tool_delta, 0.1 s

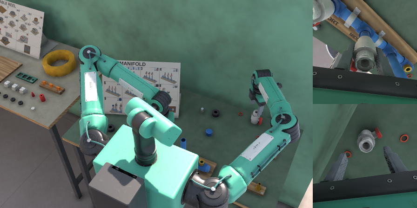R 447 1334 1262, 1 100 1, 23 1 -97, 72. L -32 1276 1062, 0 100 0, 100 0 1, 41. Base. Camera 1443, -3 71 70, 100 5 0

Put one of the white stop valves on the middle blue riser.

R504502510 L500500502500500500516 B500500500
